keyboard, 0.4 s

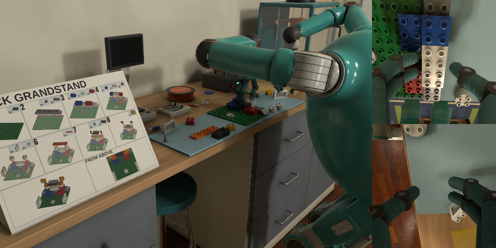R 439 421 1466, 1 100 0, -73 0 69, 39, tips 0 -28 145, 12 27 146, -12 27 147. L 253 439 1368, -1 100 0, 70 0 72, 42, tips 0 30 145, 12 -29 146, -12 -29 146. Base. Camera 494, 0 37 93, 100 0 0

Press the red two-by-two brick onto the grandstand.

L> a7 r25 s5 q1 z2 thumb 0 1 1 middle 0 0 1
